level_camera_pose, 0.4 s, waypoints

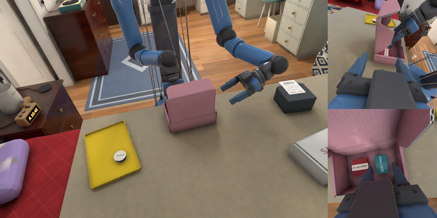R -23 631 708, 10 85 -52, -98 0 -19, 54. L 197 574 692, -89 42 -17, -19 -2 98, 82. Base. Camera 716, -9 66 74, 99 14 0
R494658427510585448402500481054 L549643423411542483481498598082 B500500500

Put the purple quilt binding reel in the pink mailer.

R478647428
